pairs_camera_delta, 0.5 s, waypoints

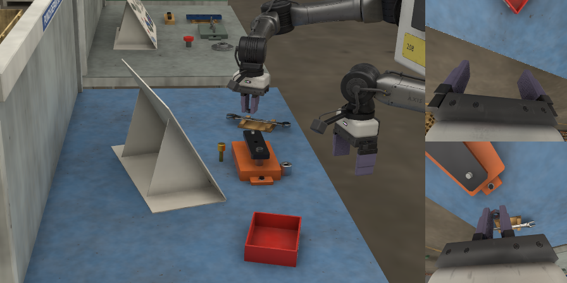R 108 -99 1932, -2 92 40, -93 -17 34, 16. L 304 39 1441, -2 92 39, -29 -38 88, 94. Base. Camera 787, 2 -92 -39

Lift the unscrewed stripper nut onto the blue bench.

R: position x=-4 y=+15 z=+38 rotation rx=-1.2 ry=+51.8 rz=+22.2 grip=-16 | L: position x=+0 y=+0 z=+0 | base forward=+0 left=+0 turn_left=+0.0
